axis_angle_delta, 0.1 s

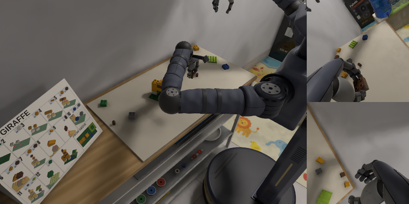R 568 -261 330, 0 0 -100, 91 42 0, 44, tips 15 17 124, 21 76 125, 4 76 125, -12 77 122, -28 79 109. L 481 85 128, 0 0 -100, -23 97 0, 26, tips 15 -25 124, 24 -66 125, 7 -66 125, -10 -42 56, -22 -41 51. Camera -72 937 889, 50 -51 -70, -71 -70 0

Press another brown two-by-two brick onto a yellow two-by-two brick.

right position: 0.0 0.0 0.0; gripper: 4.4; thumb: 0.0 0.0 0.0; index: 0.0 0.0 0.0; middle: 0.0 0.0 0.0; ring: 0.0 0.0 0.0; little: 0.0 0.0 0.0
left position: 2.4 5.9 0.7; rotation: 0.82 0.56 -0.12 0.3; gripper: 1.1; thumb: 0.2 -2.7 -0.9; index: -0.2 1.4 -0.4; middle: -0.1 1.4 -0.6; ring: 0.0 0.0 0.0; little: 0.1 0.1 0.1
